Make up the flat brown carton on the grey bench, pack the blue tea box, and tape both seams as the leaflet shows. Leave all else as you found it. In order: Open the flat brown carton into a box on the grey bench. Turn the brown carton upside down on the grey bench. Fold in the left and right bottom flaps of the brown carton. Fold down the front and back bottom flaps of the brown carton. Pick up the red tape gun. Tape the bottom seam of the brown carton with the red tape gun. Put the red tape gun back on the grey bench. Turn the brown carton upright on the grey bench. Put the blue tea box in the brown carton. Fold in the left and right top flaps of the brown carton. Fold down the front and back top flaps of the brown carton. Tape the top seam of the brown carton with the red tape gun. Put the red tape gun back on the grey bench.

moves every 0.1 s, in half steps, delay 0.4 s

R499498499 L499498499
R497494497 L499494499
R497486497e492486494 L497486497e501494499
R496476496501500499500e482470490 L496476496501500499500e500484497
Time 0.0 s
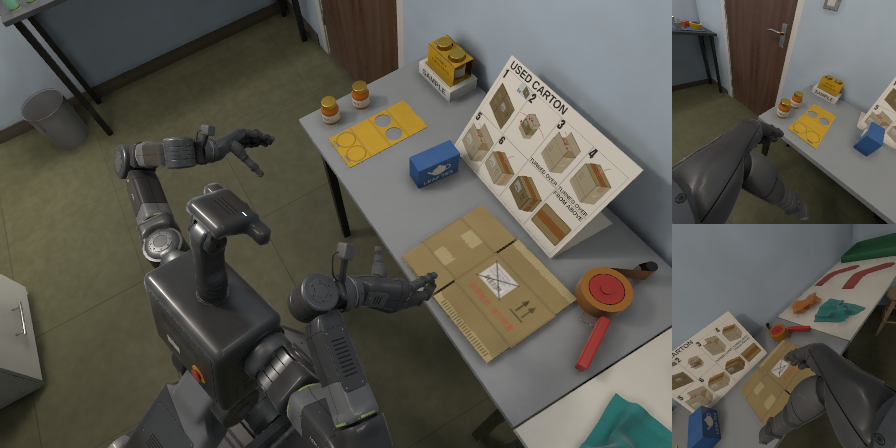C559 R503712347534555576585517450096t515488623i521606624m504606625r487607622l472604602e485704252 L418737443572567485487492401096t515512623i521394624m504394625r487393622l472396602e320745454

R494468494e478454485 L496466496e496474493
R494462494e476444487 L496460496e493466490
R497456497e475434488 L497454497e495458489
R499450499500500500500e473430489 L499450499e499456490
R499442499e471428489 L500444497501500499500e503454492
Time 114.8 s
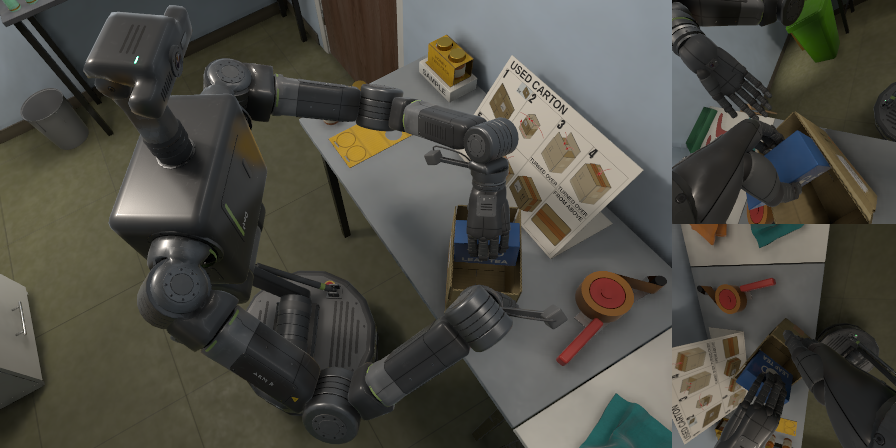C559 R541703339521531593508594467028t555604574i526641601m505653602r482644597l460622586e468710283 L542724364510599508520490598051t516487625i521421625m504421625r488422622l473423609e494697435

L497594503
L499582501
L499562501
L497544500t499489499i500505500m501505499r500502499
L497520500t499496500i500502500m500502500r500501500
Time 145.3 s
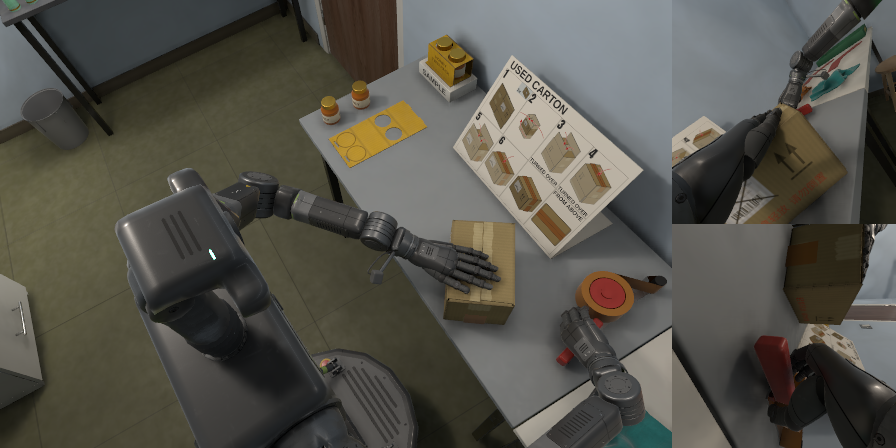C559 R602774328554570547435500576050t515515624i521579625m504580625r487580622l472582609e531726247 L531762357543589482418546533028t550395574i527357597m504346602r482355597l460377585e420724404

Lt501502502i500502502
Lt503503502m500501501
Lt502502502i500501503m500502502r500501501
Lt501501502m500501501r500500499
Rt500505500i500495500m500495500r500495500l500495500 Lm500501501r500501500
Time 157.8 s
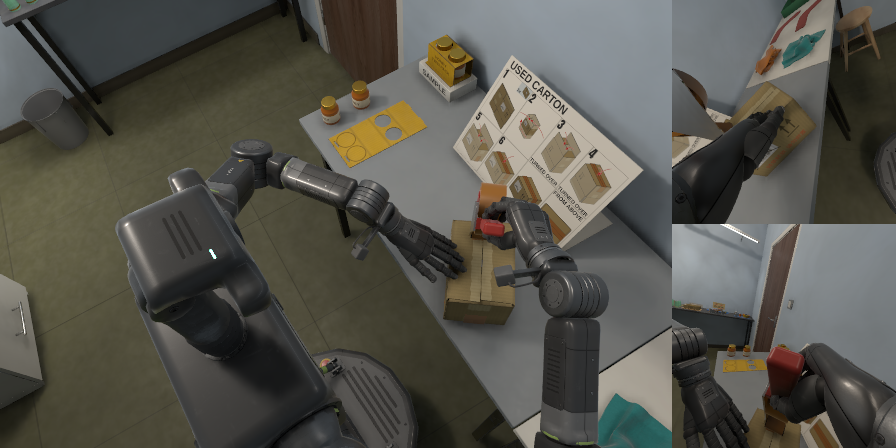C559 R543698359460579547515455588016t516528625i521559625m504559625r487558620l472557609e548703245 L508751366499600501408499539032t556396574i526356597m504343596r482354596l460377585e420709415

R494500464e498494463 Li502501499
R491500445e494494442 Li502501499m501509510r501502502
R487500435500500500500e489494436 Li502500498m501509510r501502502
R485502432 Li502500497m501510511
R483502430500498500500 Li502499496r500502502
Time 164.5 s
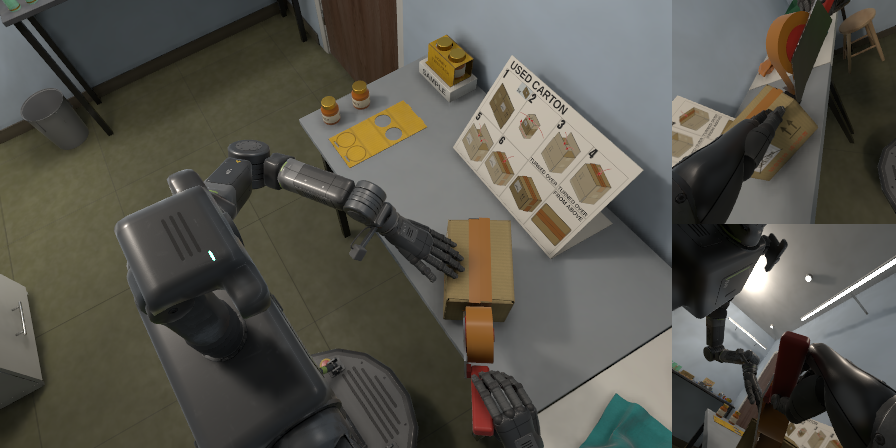C559 R532730295463527589490404525016t514529624i520561626m504560626r487559621l472557609e489736211 L509751366502600500408502538030t556396575i527356597m505347602r482355597l460377585e419709415

R503446509473510515500e522452451 Lm503516514
R496438476473508512500t500525491i500484494e516436435
R490432443473504509500e503420425
R492432433474502502500e500418434 L494514500
R535458475479500478500t502526491i500485494r501495498e546442473 L499506499
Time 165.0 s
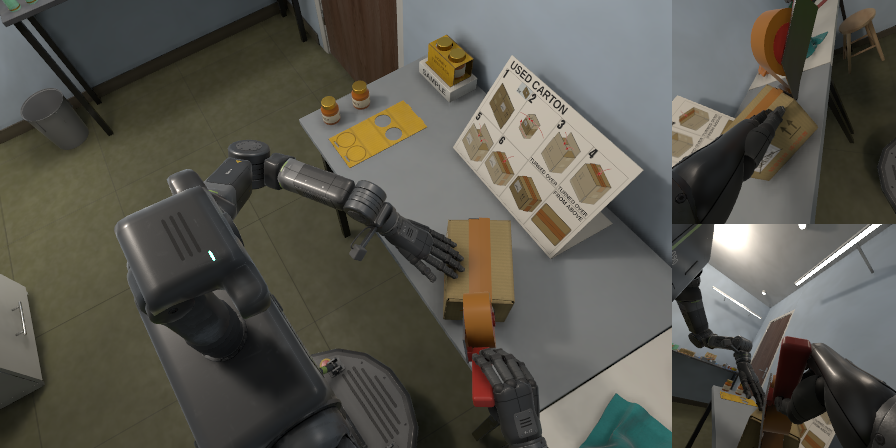C559 R533719301467546582506414551016t509529624i520559625m505561626r487561622l472557609e493727200 L509751366502600500408502538030t556396575i527356597m505347602r482355597l460377585e419709415

R587492528487498452500 L506496497
R622510558490496438500 L513488499m504515514
R626516562490496435500 L516482499m504514512
R615524559492496433500t503526491i499486494m500490495r500497499 L513478499
R603536556493496435500 L509474497m501509507
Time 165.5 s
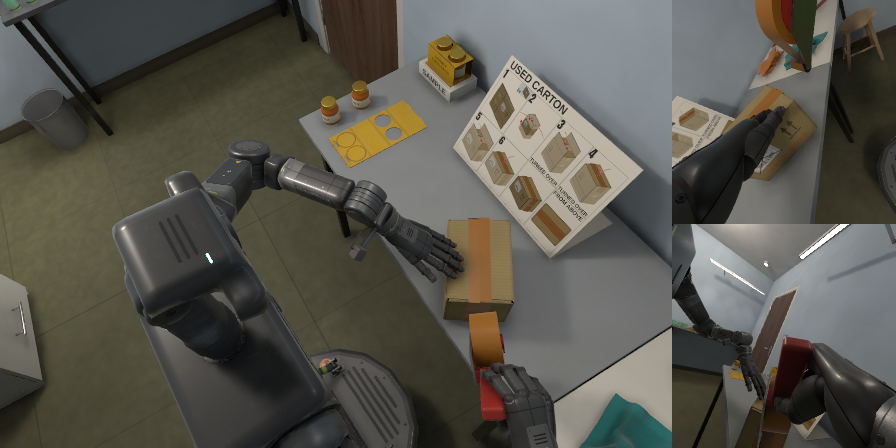C559 R539708293476566571498426567016t510529624i521559625m505561626r488560621l472557609e503711189 L509750365501600501407500538028t556396575i527356597m504350605r482355597l460377585e420709415

R593552555493492438500t504526491e560520578 L504466499m500504504
R586566553493488440500e550522579 L501456499m499495496
R581580553493486440500e539528582 L496448501m498488490
R578590553493486440500e529534583 L489440503m497488489
R575590550493486440500t504526491e523530583 L484436504m498490491
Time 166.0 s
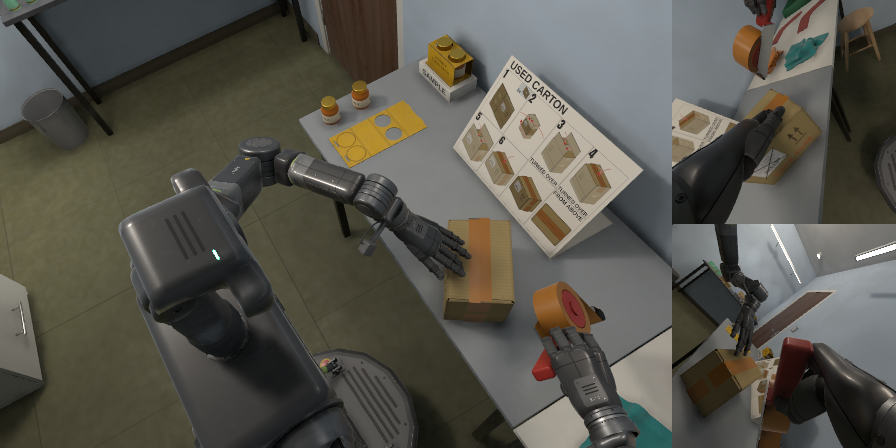C559 R567716306508575566462442572016t511529624i521559625m505561626r487559621l472557609e522711202 L512745365497600501408497539021t556396575i527356597m507363617r482355597l460377585e425708415

R574592551493486440500 L482432504m499494493
R574590551494486442500 L482432504m500497496
R570592547493486446500t505526491i499485494m500489495 L480438502
R543584531491490467500 L487460501e503474511
R515576513489496491500 L493484501e500486506
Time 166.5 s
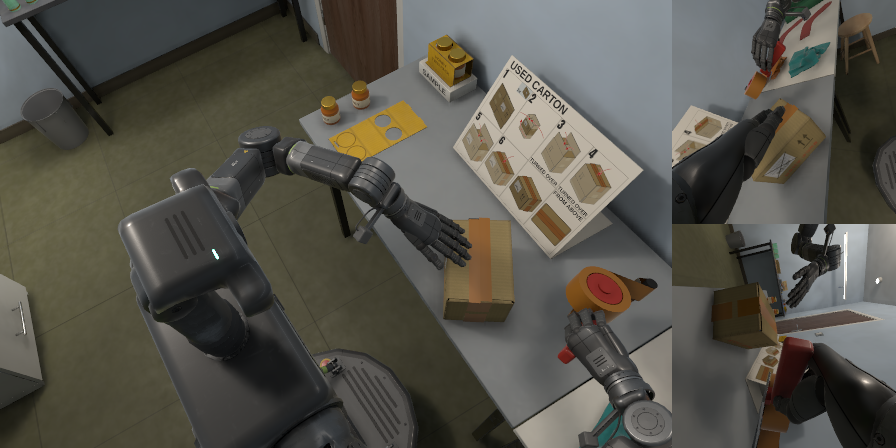C559 R591740321539567563430478567017t512529624i521559625m505561626r487559621l472557609e532719227 L510729365497600502408497539029t556396575i527356597m504348604r482355597l460377585e428701418

R498572504489500505500
R496566501488500508500
R496556501493500507500t505526491
R497544500496500504500
R497536500
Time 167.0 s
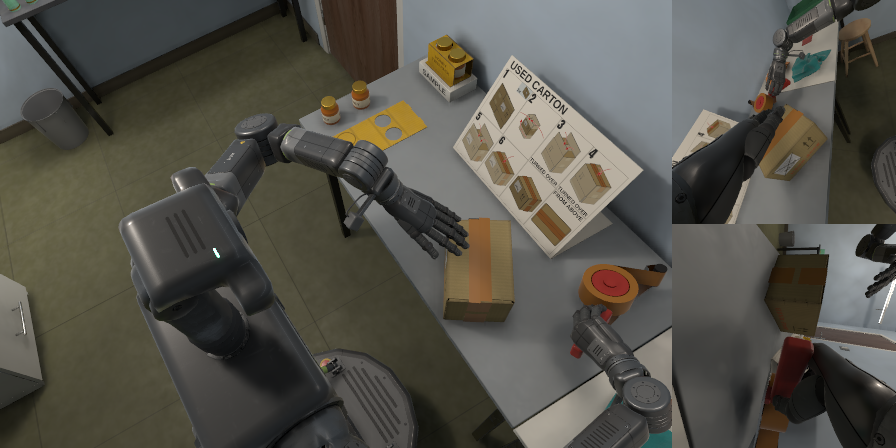C559 R601762327548563561422499563017t513529624i522560625m505562626r487559621l472557609e535721243 L508721366497600501408497539030t556396575i527356597m504347602r482355597l460377585e428696420

R497526500 L500498500
R497514500t504527490m500492496r500502501
R497508500496500501500t502521493i499488495m500494497
Rt500507499i499496499m500498500r500501501
Rt499500500i500501500m500501501r500499499l500501500
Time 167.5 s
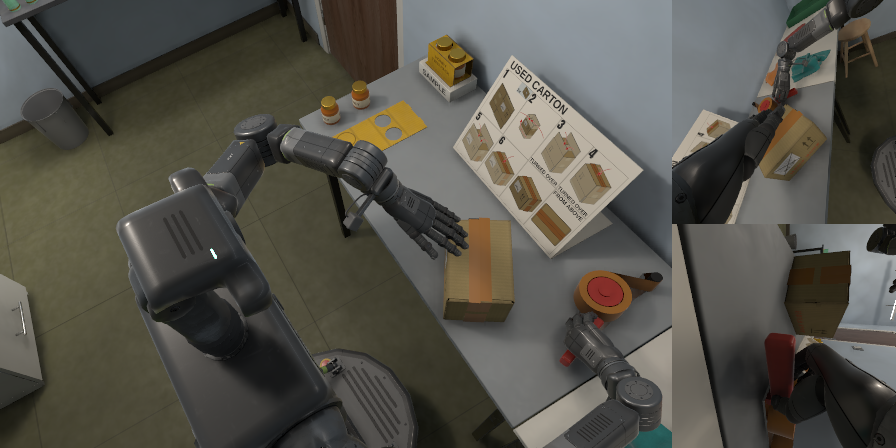C559 R601773327546567558422499563016t516528624i522560626m505559625r488556619l472557609e535721249 L508721366497600501408497539030t556396575i527356597m504347602r482355597l460377585e428696420

Rt499499500i500501500m500502501r500499499l500502500 L497498500
Rt500499500i500502500m500502500r500501499l500503500
Rt500498500i500502500m500503500r500502500l500503500
Rt500495500i500507500m500507500r500506500l500507500
Rt500490500i500511500m500512500r500514502l500514500
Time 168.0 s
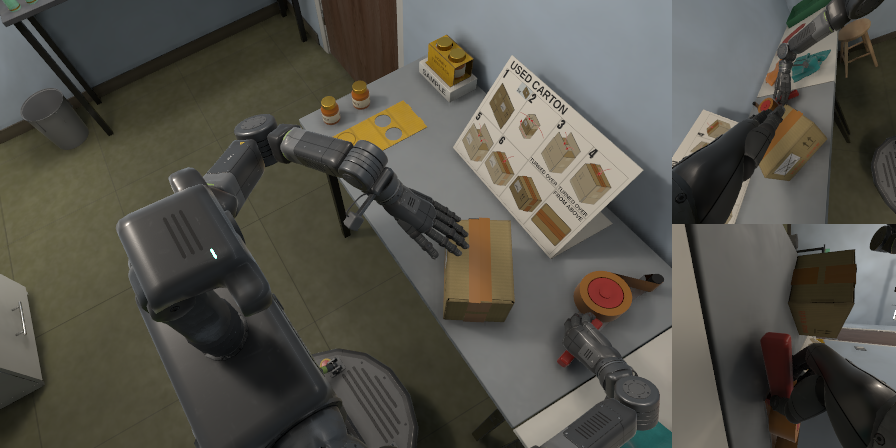C559 R601774328546568557422500563020t516526625i522562626m505560626r487558619l472557609e535721249 L508721366497600501408497539030t556396575i527356597m504347602r482355597l460377585e428696420

R499496499t500488500i500515500m500516500r500517502l500519500
Rt500493500m499512500r500515502l499515500
Rl500510500
hold
Ri499500500
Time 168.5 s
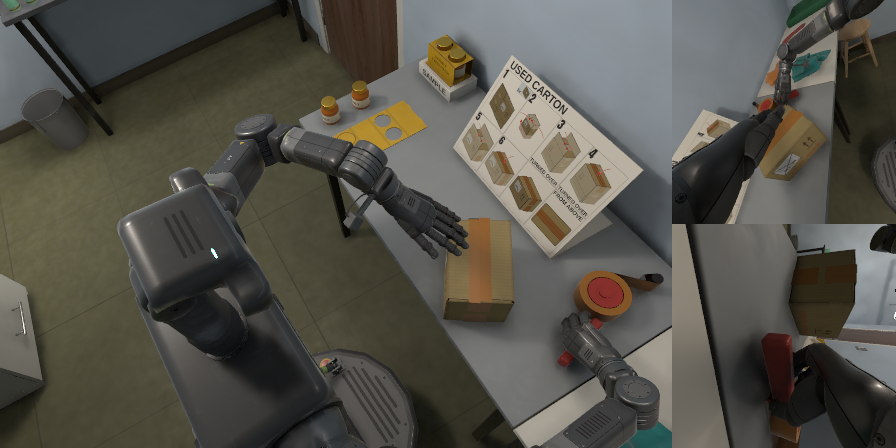C559 R601774327546568557422500563041t515517625i522573626m505573626r487571621l472572610e535721249 L508721366497600501408497539030t556396575i527356597m504347602r482355597l460377585e428696420

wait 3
R499490499 L496498498
R499456499 L483494491
R496420498 L468488484
R487402493e507484446 L461484479
R473402487 L458484479
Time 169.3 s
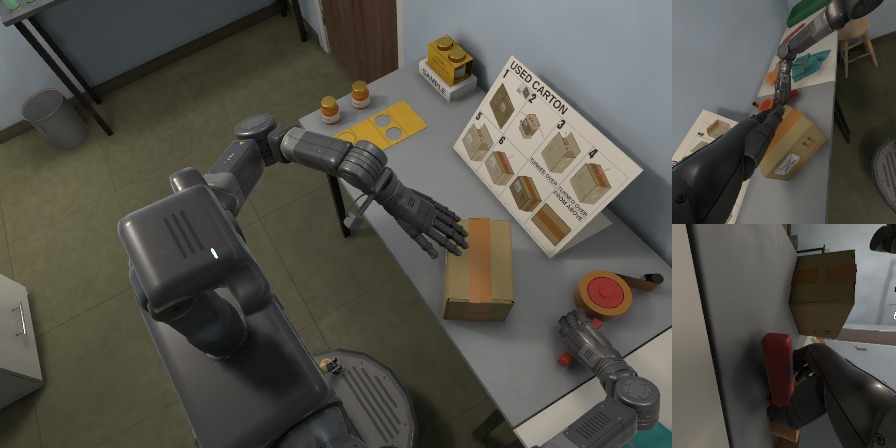C559 R601774327546568557422500563050t515514625i521579626m504580626r487580622l472582610e535721249 L508721366497600501408497539030t556396575i527356597m504347602r482355597l460377585e428696420

R461408479 L461486479
R454412478 L461488479
R451412475 L461488479
R451418478 L462486481
R468448484 L475490488
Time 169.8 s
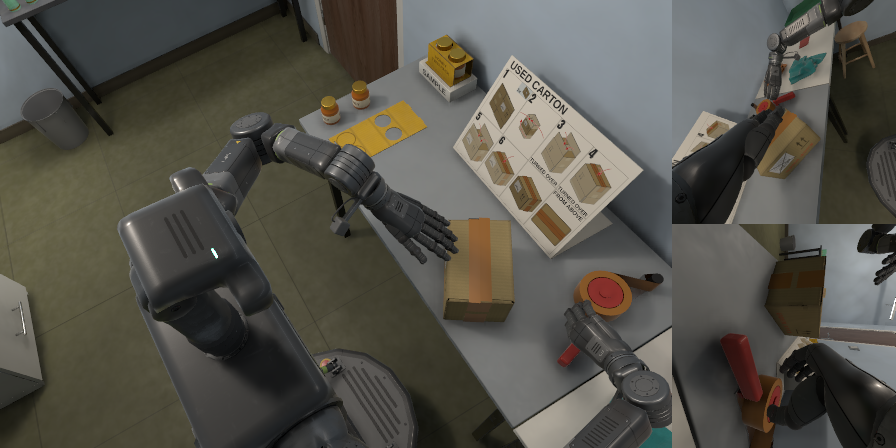C559 R598754326546568557422500563050t515514625i521579626m504580626r487580622l472582610e536718236 L500718362497600501408497539030t556396575i527356597m504347602r482355597l460377585e425695422

R486478494
hold
hold
hold
hold
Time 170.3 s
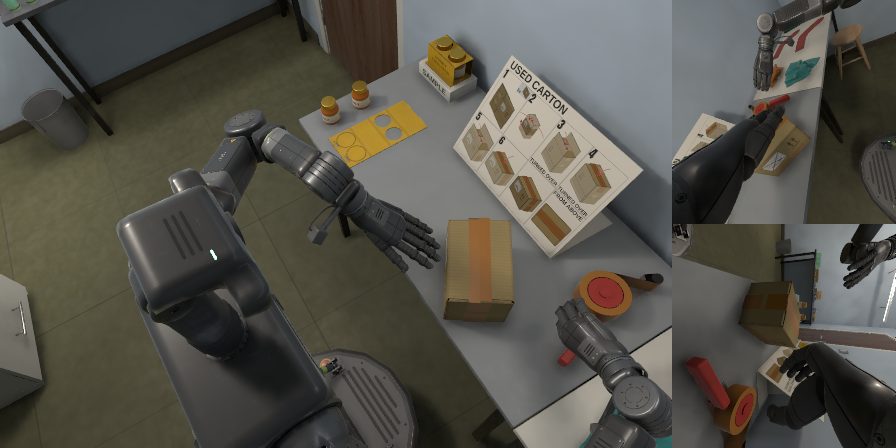C559 R588737320546568557422500563050t515514625i521579626m504580626r487580622l472582610e535715225 L492716357497600502408497539030t556396575i527356597m504347602r482355597l460377585e423694422

L497498500
R496498496 L497498503
L497498503
hold
hold
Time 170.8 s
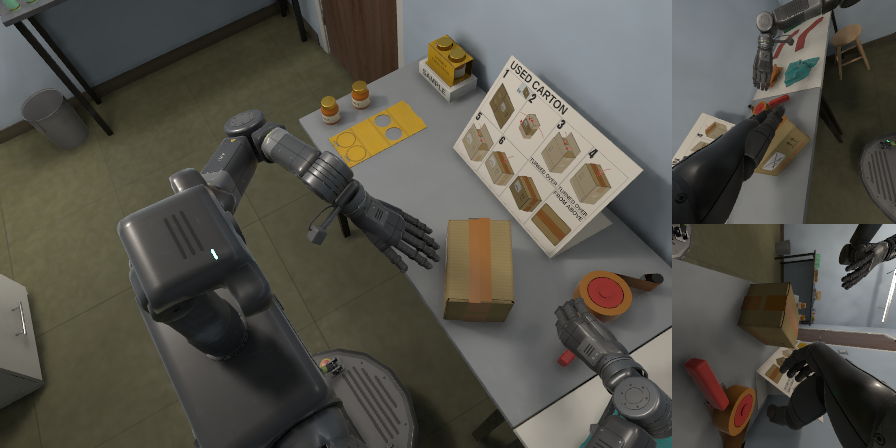C559 R588737320546568557422500563050t515514625i521579626m504580626r487580622l472582610e535715225 L493716358497600501408497539030t556396575i527356597m504347602r482355597l460377585e423694422

hold
hold
hold
hold
hold
